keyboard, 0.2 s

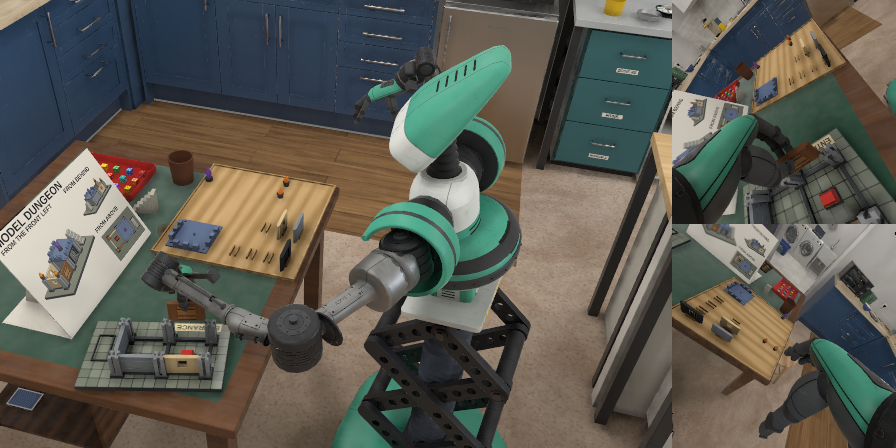R 155 940 1631, -1 100 0, -97 -1 23, 96, tips 15 -12 123, 21 106 124, 4 106 125, -13 107 122, -28 104 102. L -302 1113 1082, 0 100 -1, 2 -1 -100, 5, tips 15 -38 123, 24 -58 125, 6 -58 125, -10 -42 56, -22 -42 51. Base. Camera 1255, 2 62 78, 100 -4 0

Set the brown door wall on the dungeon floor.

L> f3 s1 i1 e1 x5
